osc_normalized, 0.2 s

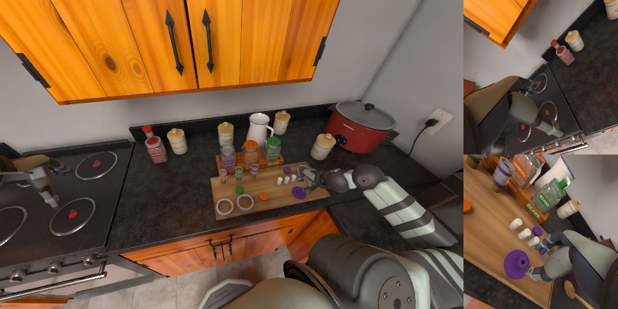R 331 -476 76, 1 0 -100, 94 -33 1, 37, tips 12 14 105, 20 64 106, 5 64 106, -8 34 55. L 470 230 351, 0 0 -100, -100 0 0, 81, tips 13 10 103, 18 -89 104, 3 -89 105, -11 -90 102. Base. Camera 123 -36 669, 62 -29 -73, -43 -90 0

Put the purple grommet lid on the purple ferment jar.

[-0.002, -0.001, -0.074, 0.000, 0.000, 0.000, 0.08, 0.000, 0.000, 0.000, 0.000, 0.000, 0.000, 0.000, 0.000, 0.000, 0.000, 0.000, 0.000, 0.003, 0.000, -0.001, 0.000, 0.000, 0.000, -1.00, 0.000, 0.000, 0.000, 0.000, 0.000, 0.000, 0.000, 0.000, 0.000, 0.000, 0.000, 0.000, 0.000, 0.000, 0.000]
